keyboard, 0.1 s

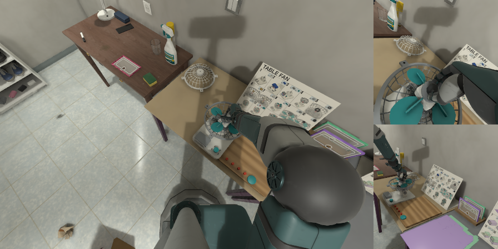R 208 694 366, -18 98 8, 42 0 91, 22, tips 12 31 125, 21 68 125, 4 67 124. Base. Head 90 65. Camera 884, 0 91 42, 100 0 0

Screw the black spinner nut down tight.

> x15
